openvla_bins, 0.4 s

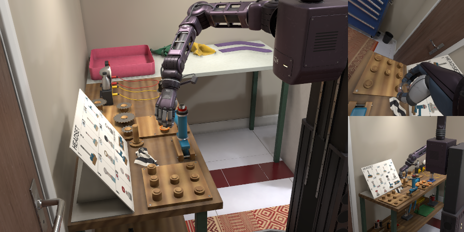R -12 22 1207, 3 89 46, -29 45 -84, 25, tips 12 20 104, 18 56 105, 3 59 106, -10 51 103, -24 52 92. Base. Camera 1557, -4 -89 -46

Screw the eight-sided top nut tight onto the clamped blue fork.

140 97 142 124 77 101 31 129 128 129 128 128 128 128 126 127 128 128 128 128 128 128 128 128 128
